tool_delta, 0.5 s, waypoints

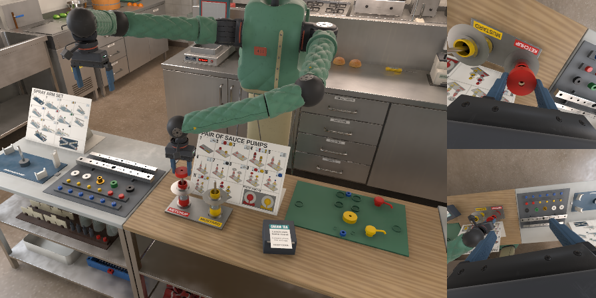R -439 460 1095, 0 100 0, -97 0 24, 110. L -170 845 1116, -1 100 0, -97 -1 24, 54. Base. Camera 1044, 0 55 84, 100 0 0

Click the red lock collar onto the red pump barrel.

R500500500500500500500 L500500510500500500490 B500500500
